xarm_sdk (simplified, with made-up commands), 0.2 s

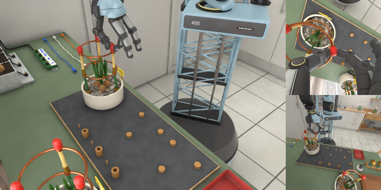R 488 -312 284, 4 5 -100, 18 98 5, 11, tips 0 -18 174, 30 94 176, 0 17 178, -30 94 176. Camera 1207 55 684, -74 -26 -62, -32 95 -1
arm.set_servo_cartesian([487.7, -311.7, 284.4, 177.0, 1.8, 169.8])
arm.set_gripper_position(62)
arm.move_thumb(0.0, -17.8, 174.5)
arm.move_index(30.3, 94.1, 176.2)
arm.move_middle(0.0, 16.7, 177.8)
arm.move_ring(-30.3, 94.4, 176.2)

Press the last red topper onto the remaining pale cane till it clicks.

arm.set_servo_cartesian([489.7, -311.2, 283.2, 177.2, 1.8, 169.7])
arm.set_gripper_position(1)
arm.move_thumb(0.0, 21.1, 150.6)
arm.move_index(30.3, 94.2, 176.1)
arm.move_middle(0.0, -41.4, 132.7)
arm.move_ring(-30.3, 94.3, 176.2)
